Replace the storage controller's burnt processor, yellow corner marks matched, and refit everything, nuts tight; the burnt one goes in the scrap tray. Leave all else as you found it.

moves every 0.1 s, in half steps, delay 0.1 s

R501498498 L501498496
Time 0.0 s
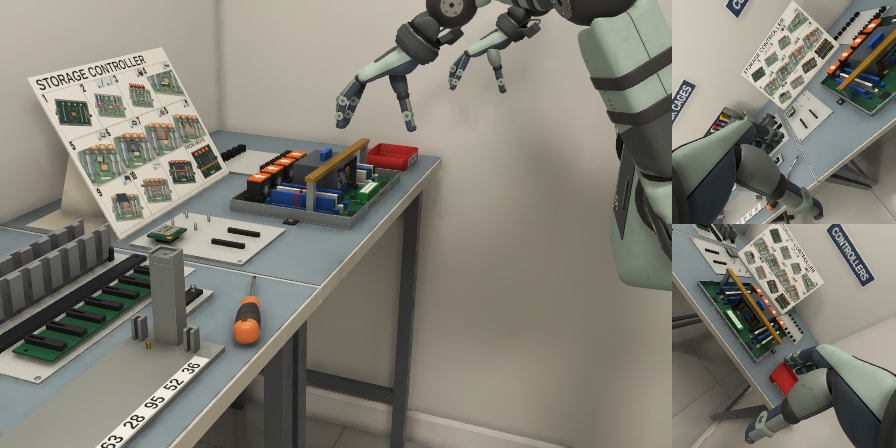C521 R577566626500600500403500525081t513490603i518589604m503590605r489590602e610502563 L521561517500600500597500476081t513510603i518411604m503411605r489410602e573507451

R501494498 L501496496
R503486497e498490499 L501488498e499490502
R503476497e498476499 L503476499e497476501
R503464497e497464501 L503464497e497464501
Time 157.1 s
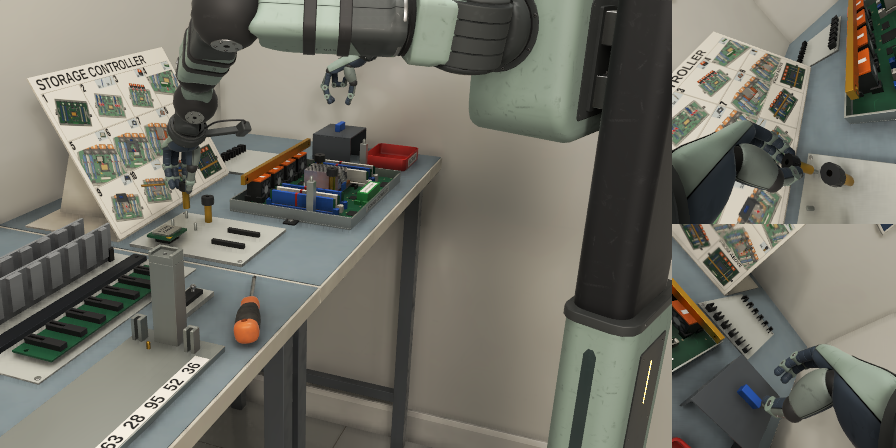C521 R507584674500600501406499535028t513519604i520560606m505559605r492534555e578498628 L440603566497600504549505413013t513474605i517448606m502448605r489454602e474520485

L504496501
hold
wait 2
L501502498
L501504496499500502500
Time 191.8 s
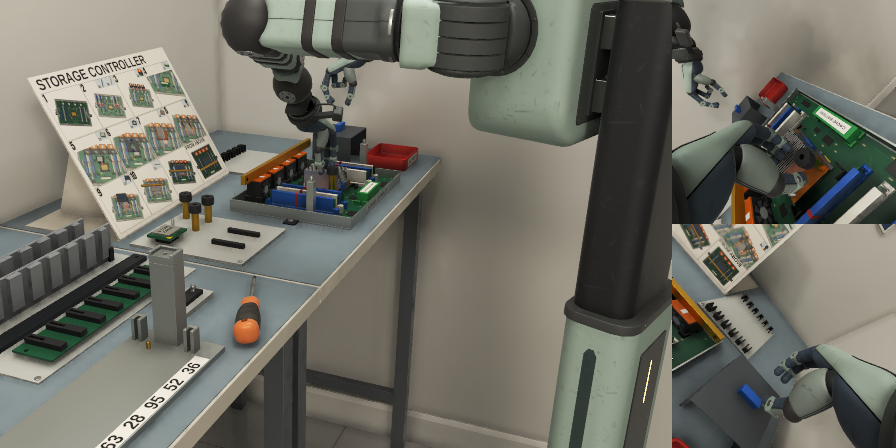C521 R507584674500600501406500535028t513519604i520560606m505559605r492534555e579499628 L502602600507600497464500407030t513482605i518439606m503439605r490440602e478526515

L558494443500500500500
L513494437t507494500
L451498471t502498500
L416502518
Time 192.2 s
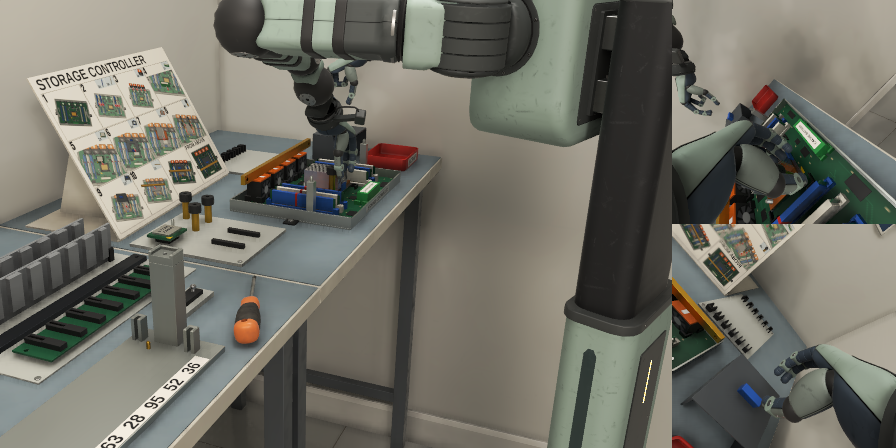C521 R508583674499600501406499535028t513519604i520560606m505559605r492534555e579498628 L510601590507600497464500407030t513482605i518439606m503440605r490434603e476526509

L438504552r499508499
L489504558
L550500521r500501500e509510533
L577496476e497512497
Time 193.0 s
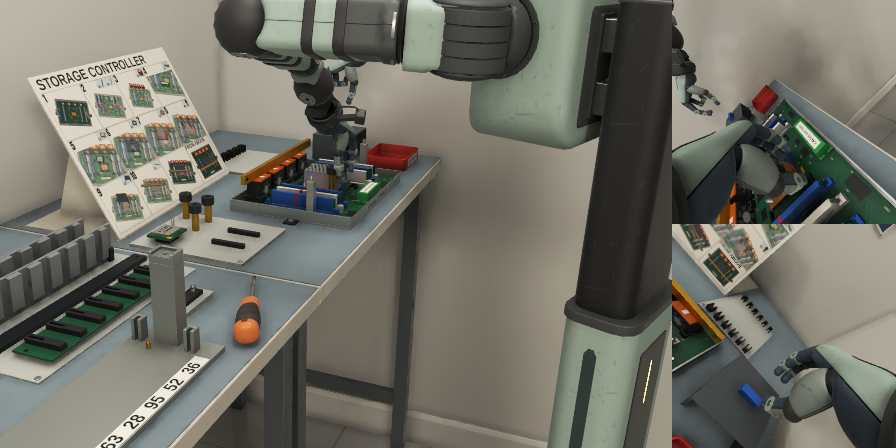C521 R508583674499600501406499535028t513519604i520560606m505559605r492534555e579499627 L510601590507600497464500407030t513482605i518439606m503440605r490433603e476526509

L433504537t499500500r499508499
L476504536
L519502513504498508500i500504499r500501500
L537498492505500515500i500501500
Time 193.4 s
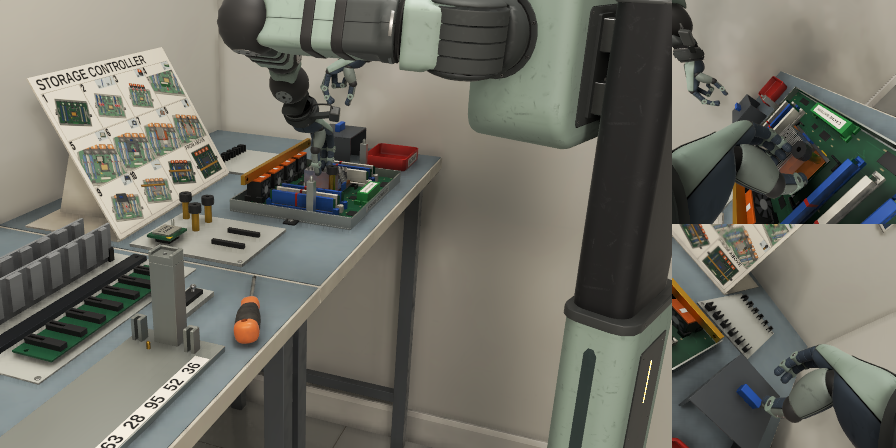C521 R506584674500600501406500535028t513519604i520560606m505559605r492534555e579499628 L500602597506600497464499407030t512482605i518439606m503439605r489440602e477526513

L530496488505500510500r500499500
hold
hold
hold
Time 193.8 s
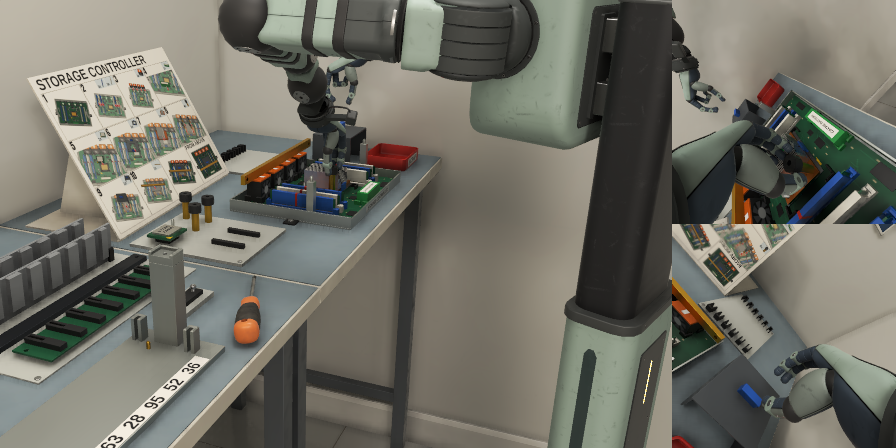C521 R507584674500600501406499535028t513519604i520560606m505559605r492534555e579499627 L505602596500600499465499406030t512482605i518439606m503440605r489439602e477525513

hold
hold
L501500496500530500500t500495500i500505500m500504500r500504500
L501500498500554500500t500494500i500507500m500505500r500505500
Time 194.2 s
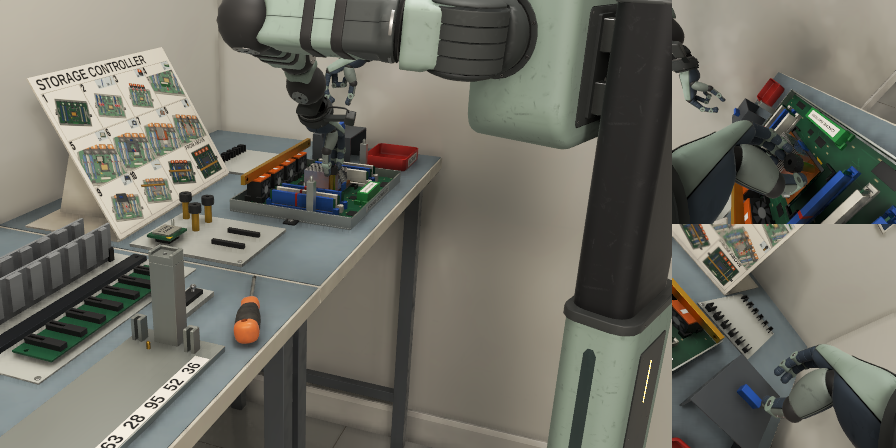C521 R507584674500600501406499535028t513519604i520560606m505559605r492534555e579499627 L505602596500600499462499408030t512482605i518439606m503440605r489439602e477525513

L500500500502538501500t500494500m500505500r500505500
Lt500494500i500507500m500506500r500505500
L501498498500502500500t500500499i500507500m500506500r500505500
Li500502499r500505500
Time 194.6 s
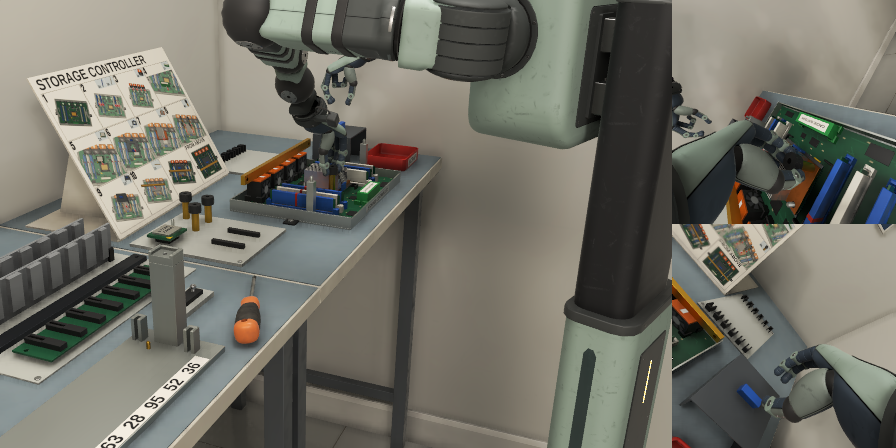C521 R507584674500600501406499535028t513519604i520560606m505559605r492534555e579499627 L504602596500600500442500419018t512477605i518446606m503446606r489445602e478524516

Lt500500499m500506500r500505500
Lm500506500r500505500
Lr500505500
Lt501495499i500504499m500501499r500505500
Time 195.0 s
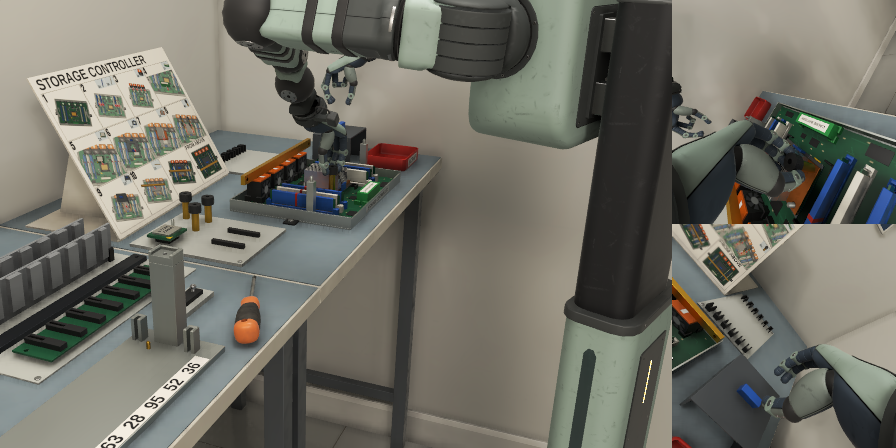C521 R507584674500600501406499535028t513519604i520560606m505559605r492534555e579499627 L504602596500600499441500419017t512478604i518446605m503452606r489451602e478523516

Lt501488497i499508498m500501498
Lt501486497i499509498m501502498
hold
Li500510497m501504498r500501500
L501496498i500511497
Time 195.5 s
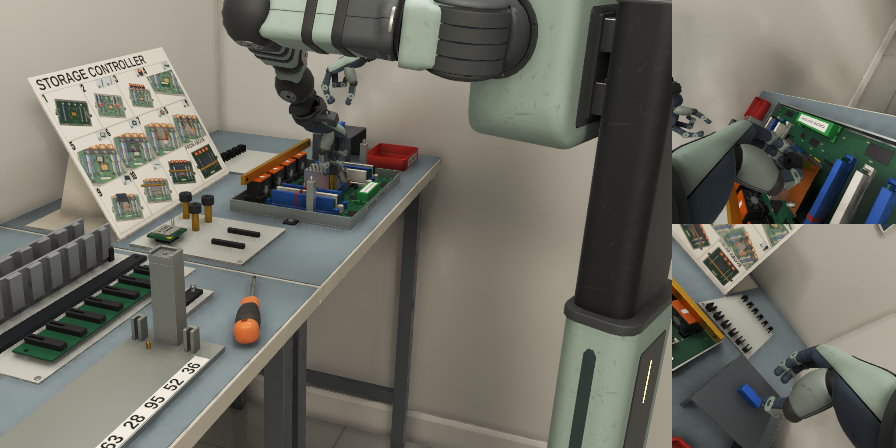C521 R507584674500600501406499535028t513519604i520560606m505559605r492534555e579499627 L504602596500600499442500419014t512476604i518447606m504452605r489455602e478523516

L501494498t502488496
L503492497500498500500t502486496i499512496m500505498r500502500
L503492497500490500500t502485495i498513496m500506498
L501492498500462500500t503483495
L501494498499432502500t504482494i499514495e491514479
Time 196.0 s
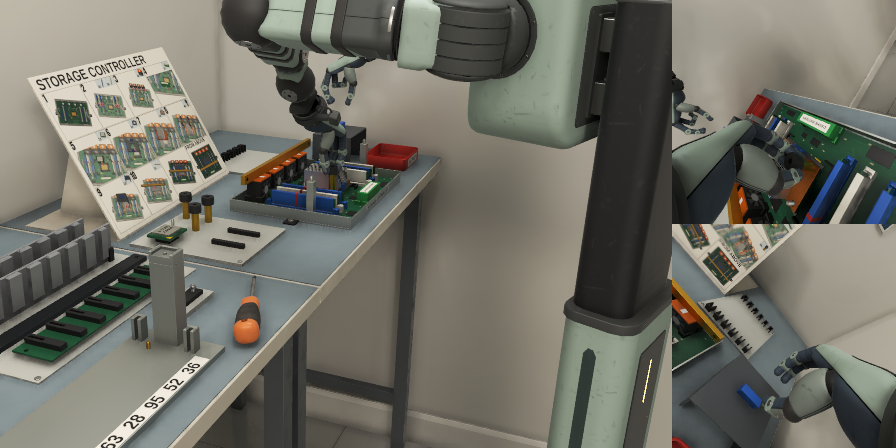C521 R507584674500600501406499535028t513519604i520560606m505559605r492534555e579499627 L504602596500600499447499415013t512476604i518447606m503453605r489457602e478523515

L501494496499414502500t504481494i499515495m500506498
L503494499500406500500t503481494r500501500
L503494499500404500500
L503496499499404502500e525510565
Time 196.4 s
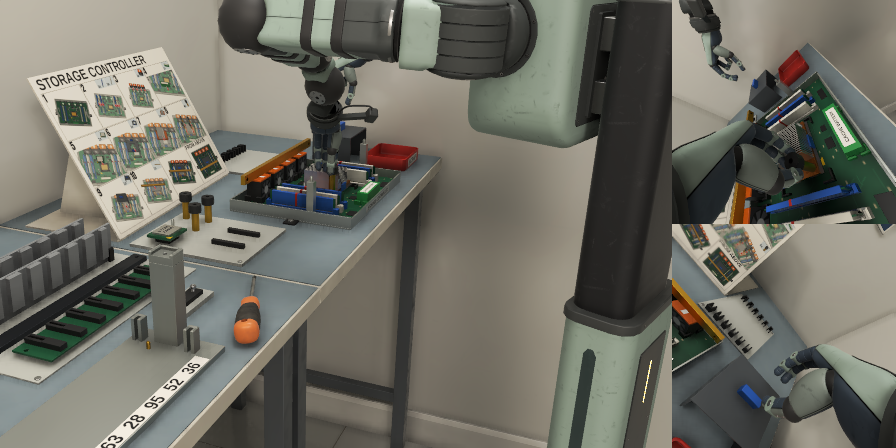C521 R507584674500600501406499535028t513519604i520560606m505559605r492534555e579499628 L504602596500600499510499401012t512475604i518448606m503454606r489458602e477525514

L504496500499406502500
L504494500501410503500
L502496501501438503500
L501498498499474502500
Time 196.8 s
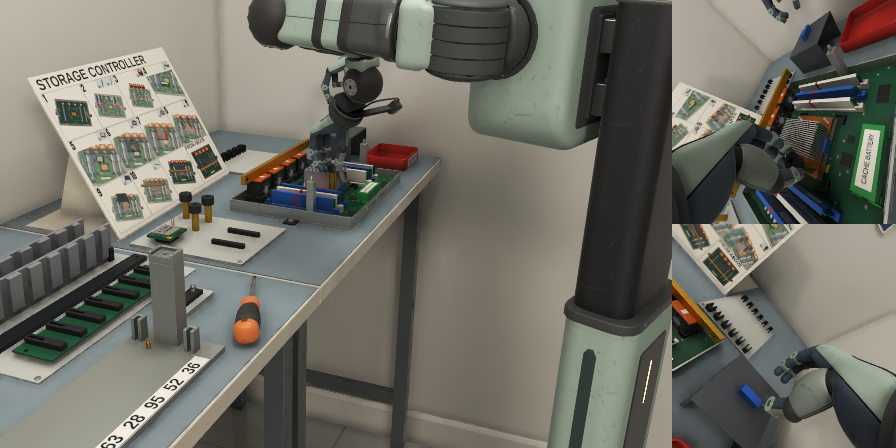C521 R507584674500600501406499535028t513519604i520560606m505559605r492534555e579499627 L504601596499600500569501428011t513475605i518448606m503455605r489458602e486526530

hold
hold
hold
hold
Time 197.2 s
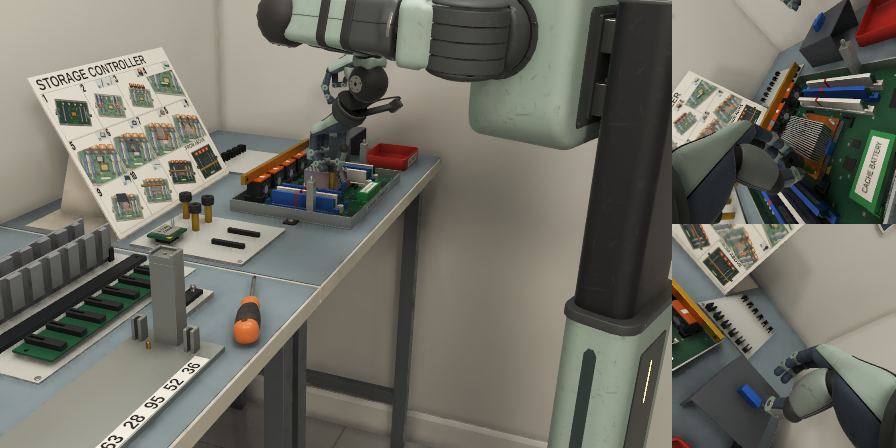C521 R507584674500600501406499535028t513519604i520560606m505559605r492534555e579499627 L504601596499600500574500432011t513475605i518448606m503455605r489458602e488525534

L503500499
L503500497
L503500497
Lt501481493i499515494m501503498
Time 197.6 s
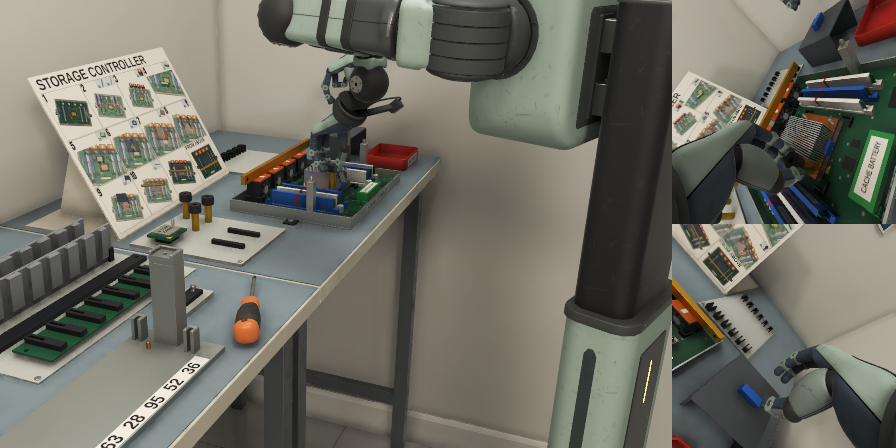C521 R507584674500600501406499535028t513519604i520560606m505559605r492534555e579499627 L504601596499600499573500432011t513475605i518448606m503455605r489458602e488525534

hold
hold
L501484496
L501466496e502462501
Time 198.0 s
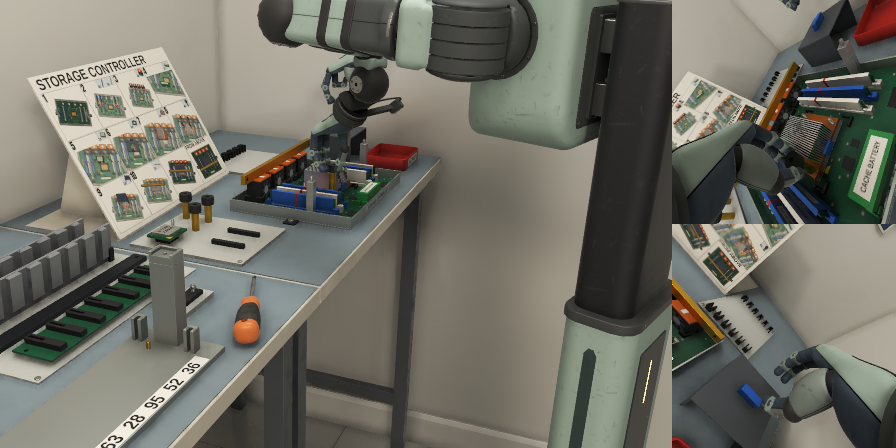C521 R507584674500600501406499535028t513519604i520560606m505559605r492534555e579499627 L504601596499600499573500432011t513475604i518447606m503454605r489458602e489525535

L495442496e503426493
L483428487501502498500e501406479
L455440471501506498500t500482494i499516494e482416444
L429460456503510499500e461452415
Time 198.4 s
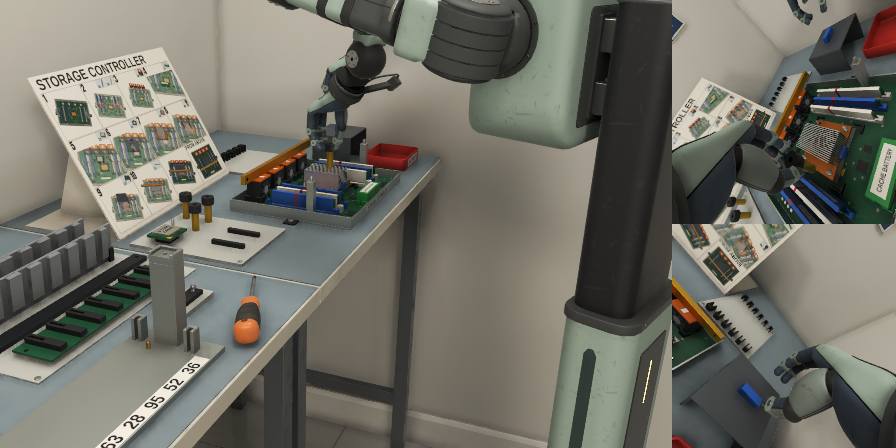C521 R507584674500600501406499535028t513519604i520560606m505559605r492534555e579499627 L501588595500600500573500431011t513475604i517447606m503454605r489458602e489511533

L413482446503512497500
L410494445503512497500
L409498447505510498500
L413500448504510500500
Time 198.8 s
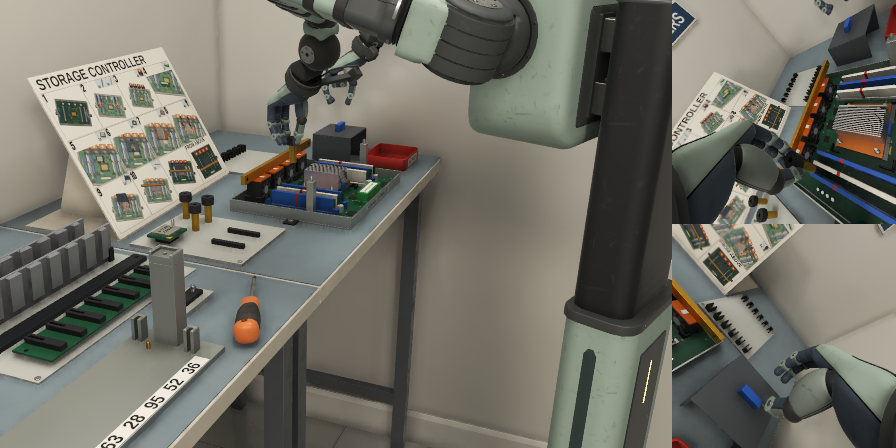C521 R507584674500600501406499535028t513519604i520560606m505559605r492534555e579499627 L483585584502600502567500425011t513475604i517447606m503454605r489458602e480506511

L413500448503512499500
L413498448503512499500e489528410
L411498447503512499500
L411500447503512499500
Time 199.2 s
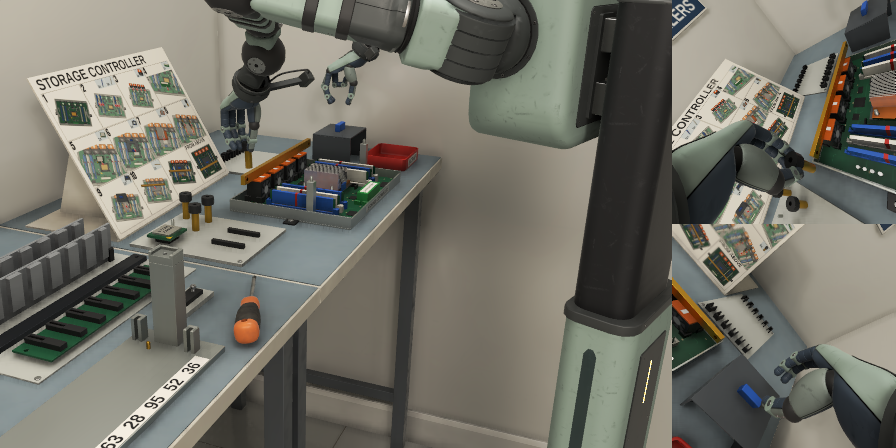C521 R507584674500600501406499535028t513519604i520560606m505559605r492534555e579499627 L463585572504600504560501420011t513475604i517447606m503454605r489458602e475510489

L411498447503512499500t499482494m500503499
L413502448503512499500
L416514450503512499500
L426530453503510499500
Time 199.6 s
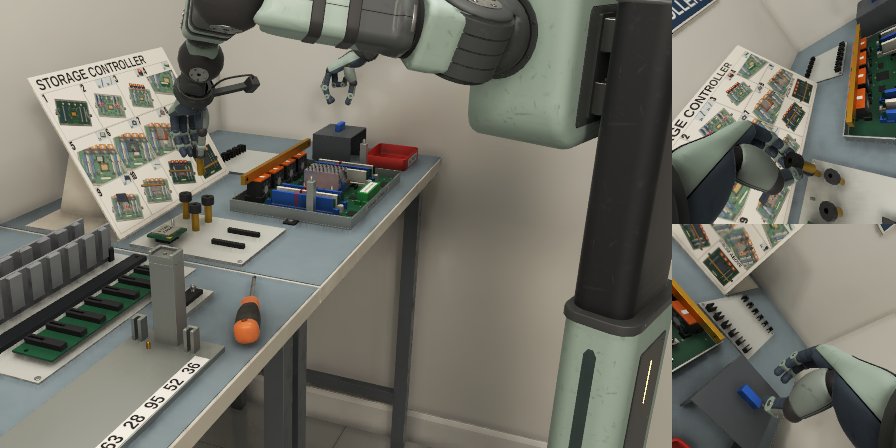C521 R507584674500600501406499535028t513519604i520560606m505559605r492534555e579499627 L444586561506600506553502415012t512475604i517447606m503454605r489458602e476514476

L450552468503506499500
L476570485
L493562495e494536517
L502538501
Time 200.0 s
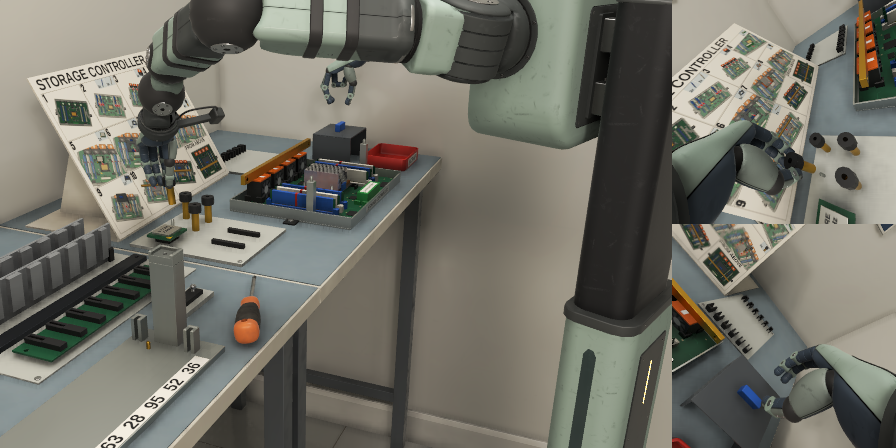C521 R507584674500600501406499535028t513519604i520560606m505559605r492534555e579499627 L434599555507600507549502413011t511475604i517447606m503454606r489458602e475520476

L504518500
hold
hold
L503498499500502500500
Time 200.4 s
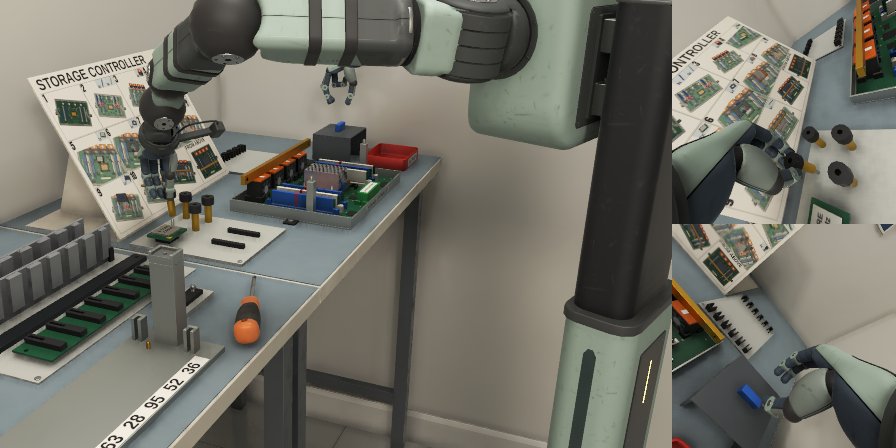C521 R507584674500600501406499535028t513519604i520560606m505559605r492534555e579499627 L434603555507600507549502413011t511475604i517447606m503454606r489458602e475523477

hold
hold
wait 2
L504496501
L504494501
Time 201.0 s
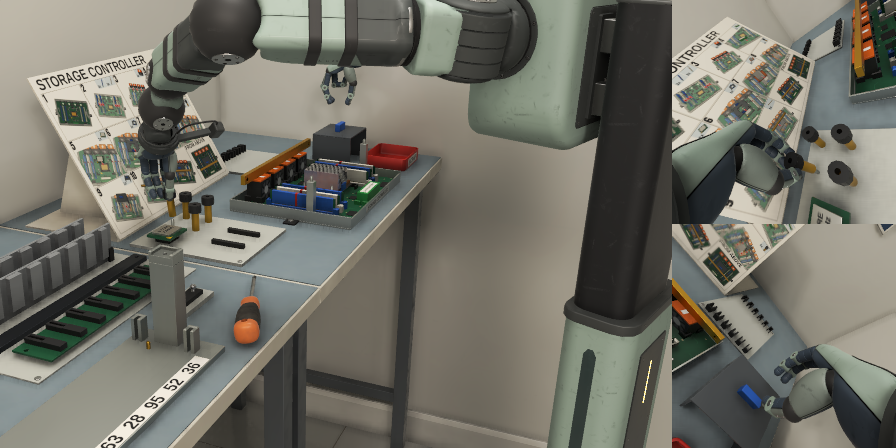C521 R507584674500600501406499535028t513519604i520560606m505559605r492534555e579499627 L434603555507600507549502413011t511475604i517447606m503454606r489458602e475523477

hold
hold
hold
L504500500498500506500
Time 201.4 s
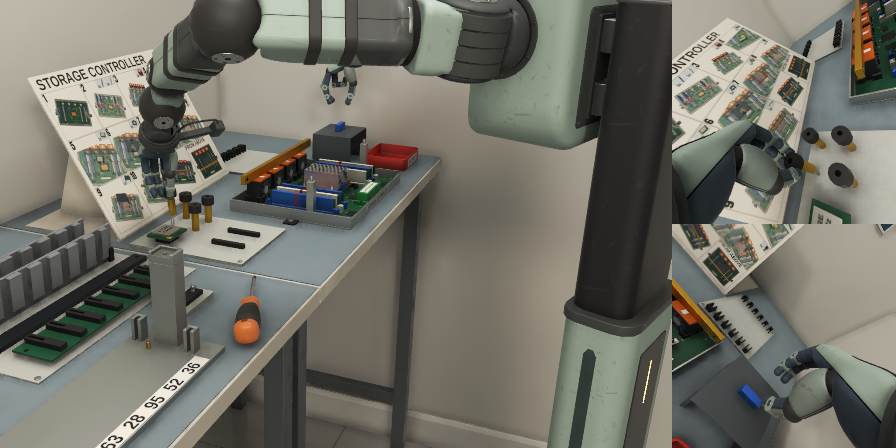C521 R507584674500600501406499535028t513519604i520560606m505559605r492534555e579499627 L434602556507600507549502413011t511475604i517447606m503454606r489458602e475523477

L506500500496500511500
L509500499496498511500
L509500499496498509500t502482494i500516494
L504500500497500507500
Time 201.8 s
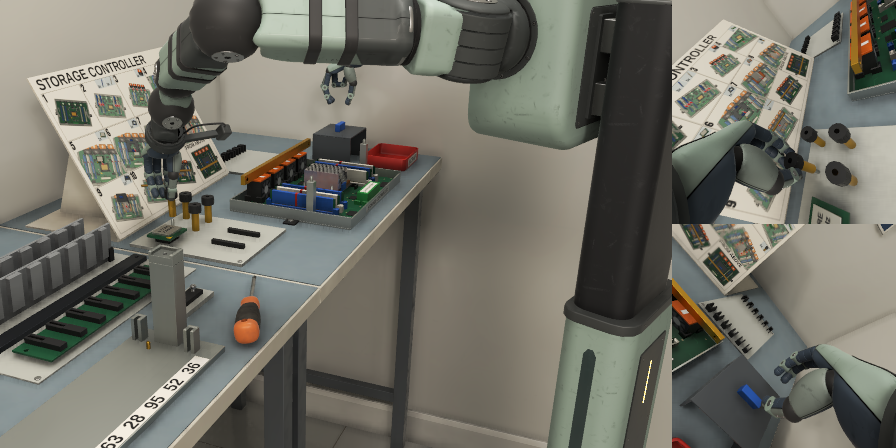C521 R507584674500600501406499535028t513519604i520560606m505559605r492534555e579499627 L435603555500600504549503413011t511475604i517447606m503454606r489458602e475522477

hold
hold
hold
hold
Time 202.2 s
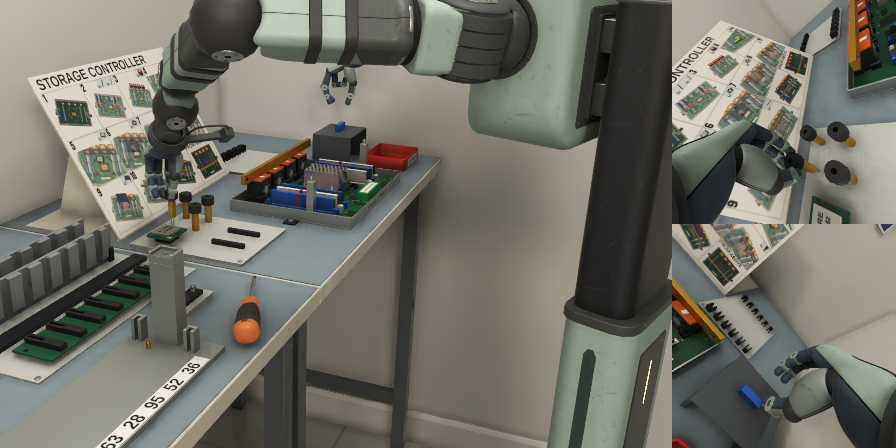C521 R507584674500600501406499535028t513519604i520560606m505559605r492534555e579499627 L435603555498600503549504413011t511475604i518448606m503454606r489458602e475522477

hold
L502502501
L502506501
L503508499t504482494
L503506499
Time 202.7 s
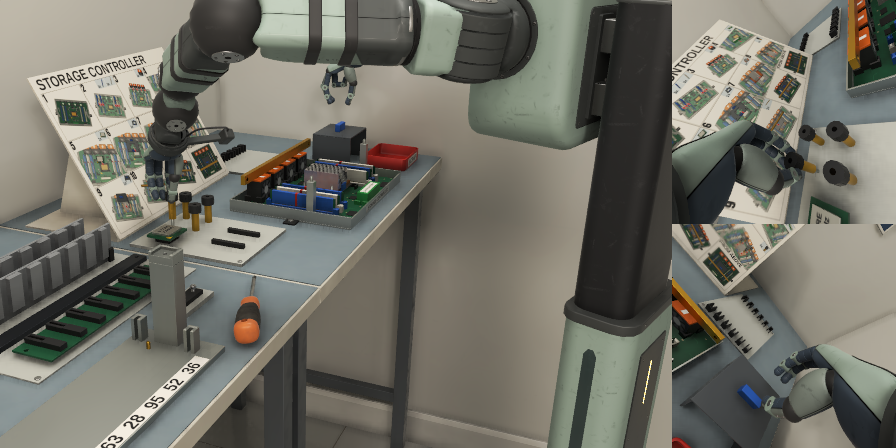C521 R507584674500600501406499535028t513519604i520560606m505559605r492534555e579499627 L435604556498600503549504413011t511475604i518448606m503454606r489458602e475522477

L503508499
L503512499
L503512499
L503508499
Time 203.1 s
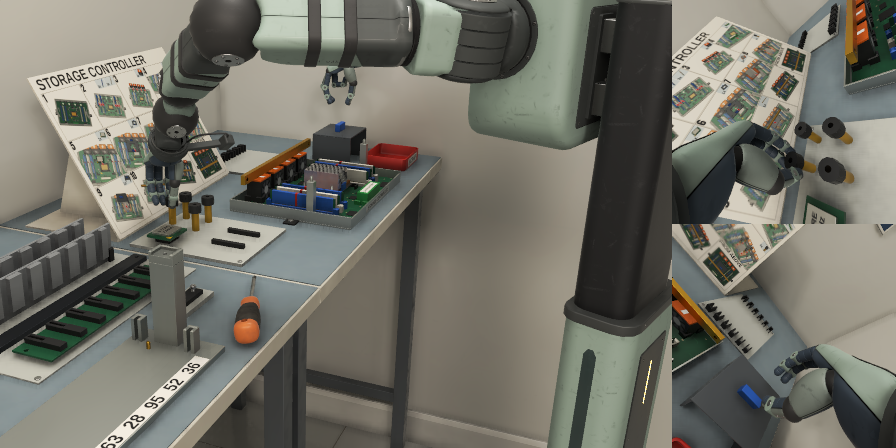C521 R507584674500600501406499535028t513519604i520560606m505559605r492534555e579499627 L435607556498600503549504413011t512475604i518448606m503454605r489458602e474523478

hold
hold
L504498500
hold
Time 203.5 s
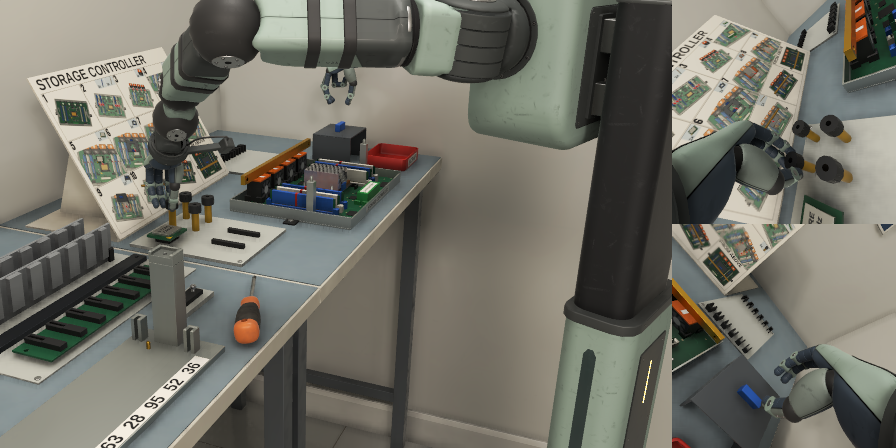C521 R507584674500600501406499535028t513519604i520560606m505559605r492534555e579499627 L435608556498600503549504413011t512475604i518448606m503454605r489458602e474524478

Lt502486496i499512496m500502499
Lt501495499i500504499m500501500
Lt500501500i500499500m500499500
Lr500499500
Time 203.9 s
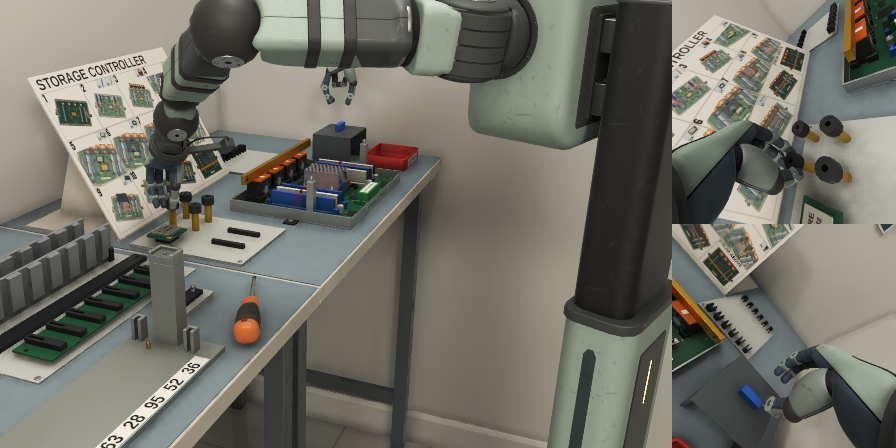C521 R507584674500600501406499535028t513519604i520560606m505559605r492534555e579499627 L435608556498600503549504413012t512476604i519447606m503454606r489458602e474524478

Lt500501500i500499500m500499500r500498500
Lm500499500
Lt500503500i500497500m500496500r500496500
Lt500506499i499494499m500490499r500491500
Lt500508500i499492499m500485499r500487500
Lt501505500i499495499m500489500r500485500
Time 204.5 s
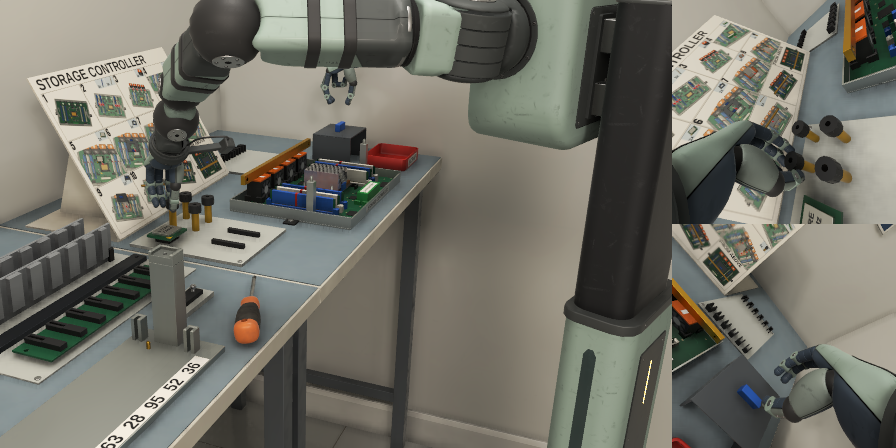C521 R507584674500600501406499535028t513519604i520560606m505559605r492534555e579499627 L435608556498600503549504413020t512479604i519443606m503449605r489454602e474524478

Lt501501501i500498500
Li500501500m500499500
L503496499t500498500
L503484499
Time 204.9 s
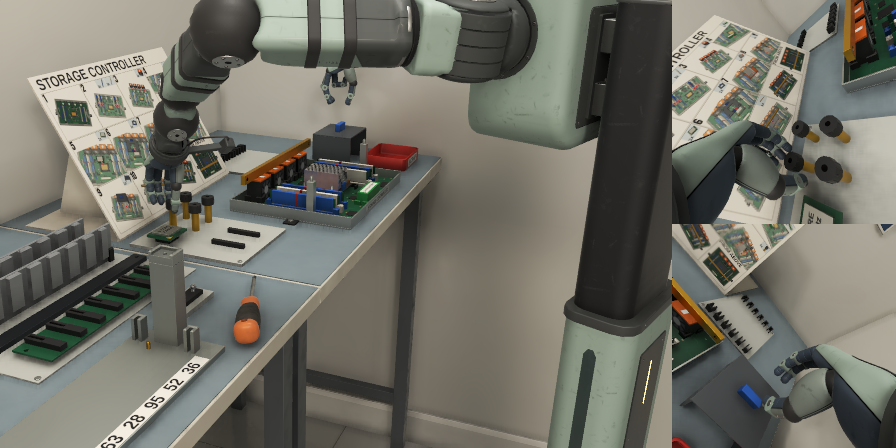C521 R507584674500600501406499535028t513519604i520560606m505559605r492534555e579499627 L435608556498600503549504413032t513483605i518438605m503439605r489440602e474524478

L503470499
L502464501
L503466499
L503478499
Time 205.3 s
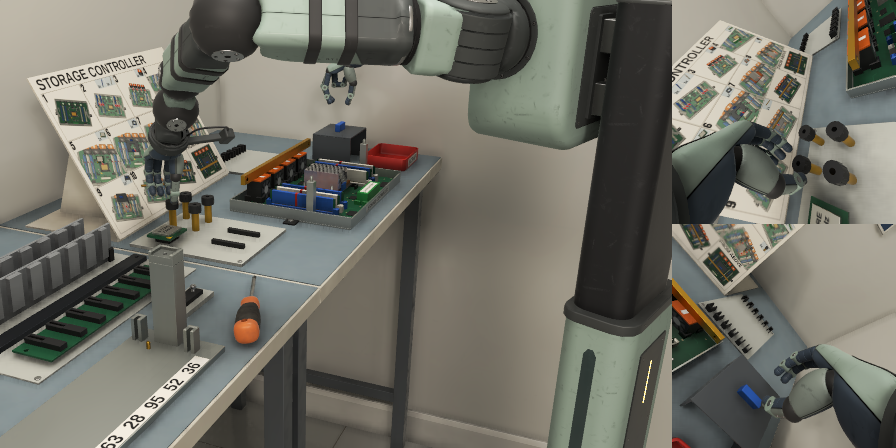C521 R507584674500600501406499535028t513519604i520560606m505559605r492534555e579499627 L435603556498600503549504413030t513482604i518439605m503439605r489439602e475522477

hold
hold
hold
hold
L504484501t500502500i500498500m500498500r500498500
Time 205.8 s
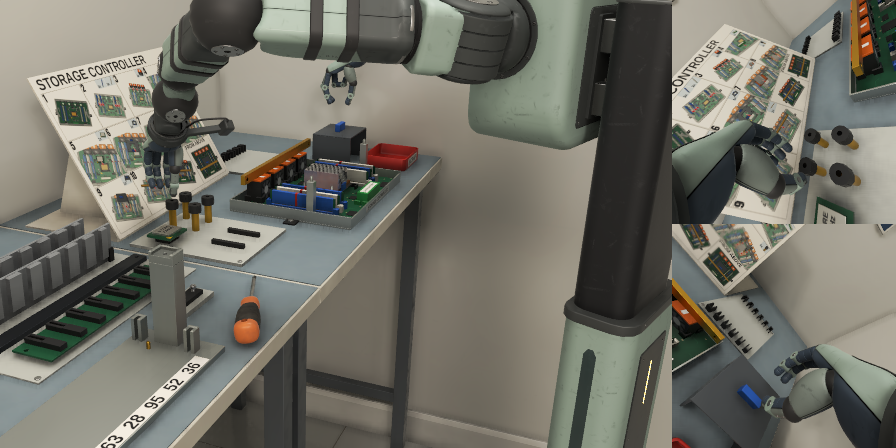C521 R507584674500600501406499535028t513519604i520560606m505559605r492534555e579499627 L435600556498600503549504413030t513482604i518439605m503439605r489439602e475520476

L509470504498502499500t500506500i500495500m500495500r500495500
L529462515498508499500t500509500i500491500m500492500r500491500
L551460530500514500500t500511500i500489500m500490500r500489500e500490506
L572474542498518499500t500512500i500489500m500489500r500488500
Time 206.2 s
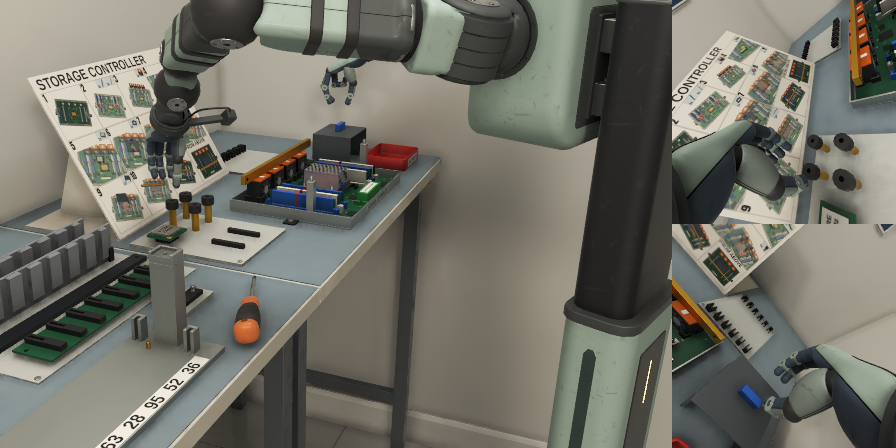C521 R507584674500600501406499535028t513519604i520560606m505559605r492534555e579499627 L437595557499600503546503411039t513486605i518435605m503435605r489435602e475518476

L582492548498522499500t500512500i500489500m500488500r500489500
L587498552498524499500t500509500i500492500r500492500
L587500552498524499500
L589498553498524499500
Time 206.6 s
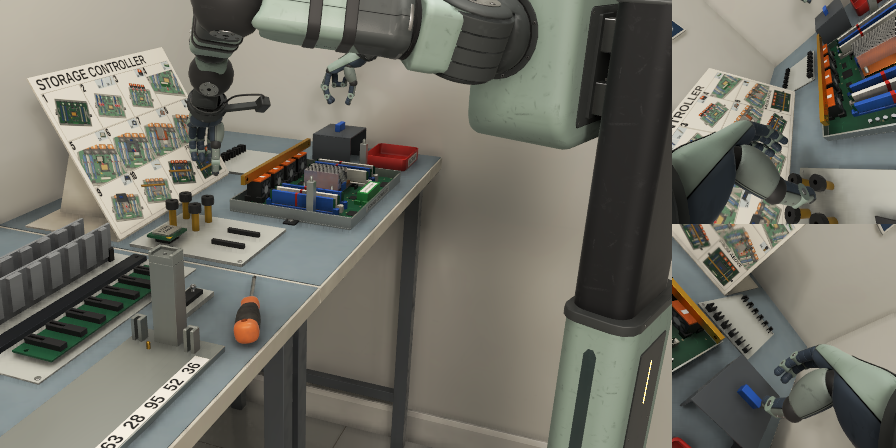C521 R507584674500600501406499535028t513519604i520560606m505559605r492534555e579499627 L454592567499600502532502405066t513500605i518421606m503421605r489421602e475516481

L590498551498524499500
L588498550498524499500e500500558
L587498552498524499500
L586502556498526499500
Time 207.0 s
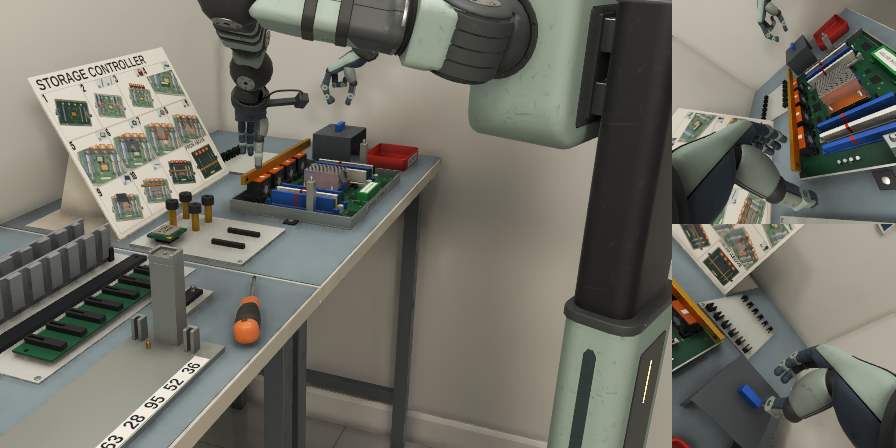C521 R507584674500600501406499535028t513519604i520560606m505559605r492534555e579499627 L473592579500600500514500401069t512502605i518420606m503420605r489419602e474514491

L582504561498528499500
L574512564500532500500
L568516568500536500500e519518582
L558518569500536500500e522524579
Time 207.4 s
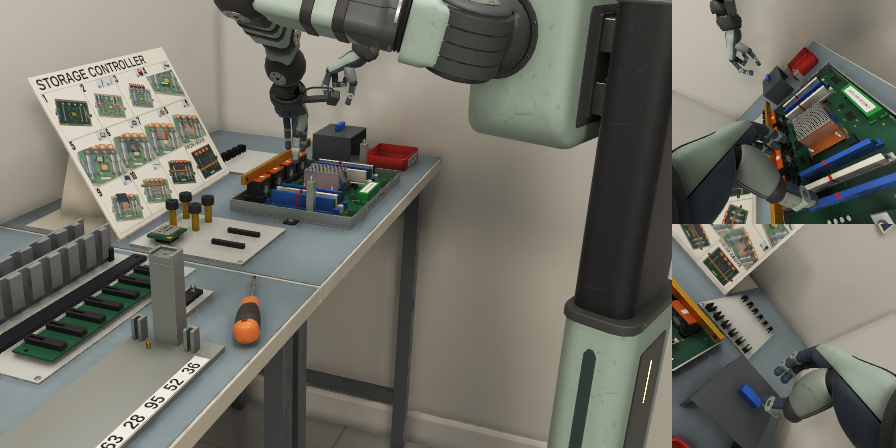C521 R507584674500600501406499535028t513519604i520560606m505559605r492534555e579499627 L490594593500600499492499400069t512502605i518420606m503420605r489419602e477513507

L549520563500534500500
L536514547503526499500
L523508530503516499500
L510504512500508500500
